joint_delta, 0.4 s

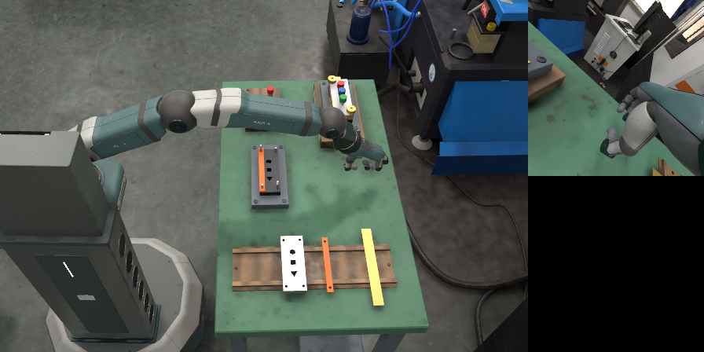R joints 88 56 47 40 0, 105 -770 52, 0 0 -100, 4 -100 0, 21, tips 16 22 106, 17 72 107, 6 44 74. Torso joints 483. Base. Camera -764 -505 1171, 60 0 -80, 2 -100 1

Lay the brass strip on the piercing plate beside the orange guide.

R500500501500500501t500500500i500500500m500500500 B452500500
